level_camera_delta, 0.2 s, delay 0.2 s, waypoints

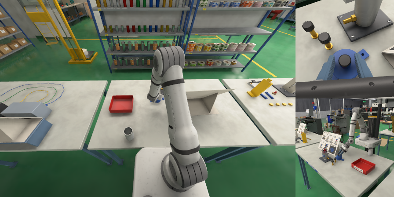R 91 678 634, 24 69 68, 94 0 -33, 41. Base. Head 0 49. Camera 1604, 0 75 66, 100 0 0

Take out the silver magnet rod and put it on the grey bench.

R502473501500501500492 B500500500 E498497
